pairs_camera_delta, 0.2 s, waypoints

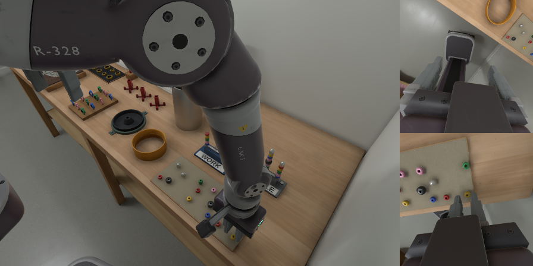R 80 225 549, 1 71 70, 75 46 -48, 20. L -318 -98 532, 1 71 70, 93 26 -27, 94. Base. Camera 592, -1 -71 -70

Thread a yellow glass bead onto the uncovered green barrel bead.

R: position x=+1 y=+11 z=+9 | L: position x=+0 y=+0 z=+0 | base forward=+0 left=+0 turn_left=+0.0
